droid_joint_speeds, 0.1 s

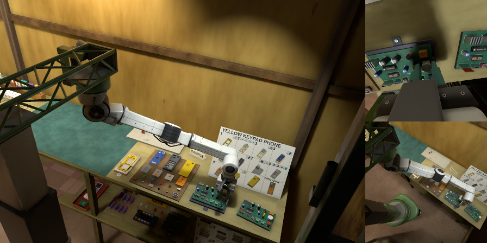R joints 49 60 62 31 -51 -77 -79, 559 -588 904, 0 0 -100, 5 -100 0, 29. Torso joints 591. Base. Camera -507 -770 2084, 76 32 -57, 43 -90 7

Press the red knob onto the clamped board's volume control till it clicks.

[-0.89, -0.09, 0.75, 1.47, -0.16, -0.34, -0.63, 0.69, 0.002, 0.000, 0.000, 0.00]
